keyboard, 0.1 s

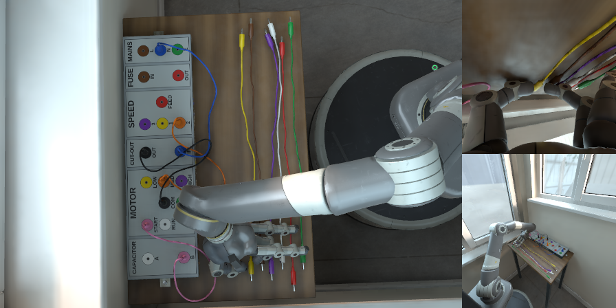R 28 1363 -95, 37 82 -44, 89 -17 43, 17, tips 0 -21 157, 30 123 159, 0 19 160, -30 125 157. Base. Camera 1373, -1 99 12, 100 1 0

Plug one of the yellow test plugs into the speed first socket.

> x4 thumb 0 4 -1 index 0 -1 1 middle 0 -4 0
